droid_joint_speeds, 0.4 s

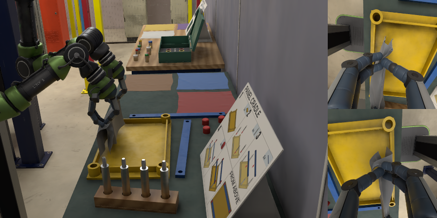R joints -28 -12 131 -16 -84 -157, 389 -89 150, -3 0 -100, -100 -3 3, 0, tips 0 -5 142, 12 7 144, -12 6 144. L joints -27 -13 132 -17 -85 -155, 384 100 150, -4 0 -100, 100 3 -4, 0, tips 0 6 142, 12 -8 144, -12 -4 144. Torso joints 717. Base. Camera 667 -1168 668, -7 91 -40, 100 6 -4

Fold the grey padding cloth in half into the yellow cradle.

[-0.02, -0.02, 0.02, -0.02, 0.01, 0.02, 1.00, 0.000, 0.000, 0.000, 0.000, 0.000, 0.000, 0.000, 0.000, 0.000, -0.02, -0.02, 0.02, -0.02, 0.00, 0.01, 1.00, 0.000, 0.000, 0.000, 0.000, 0.000, 0.000, 0.000, 0.000, 0.000, 0.000, 0.000, 0.000, 0.000]
